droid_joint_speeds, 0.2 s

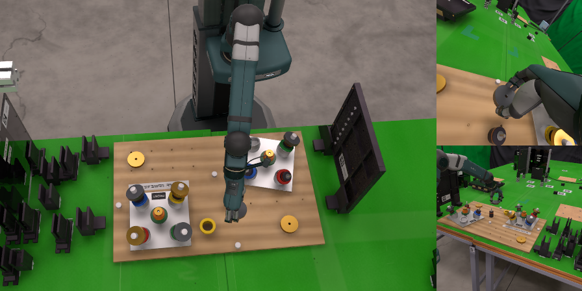R joints 17 30 87 27 18, 688 -162 109, 5 17 -98, 86 -51 -4, 49, tips 15 15 124, 22 79 125, 4 79 125. Torso joints 486. Base. Camera 1157 -405 1448, -46 15 -88, 22 97 6

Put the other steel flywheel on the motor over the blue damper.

[0.03, -0.38, 0.32, 0.37, 0.53, 0.64, 0.000, 0.000, 0.000, 0.000, 0.000, 0.000, 0.000, 0.000, 0.000, 0.000, 0.000, 0.000, 0.00]
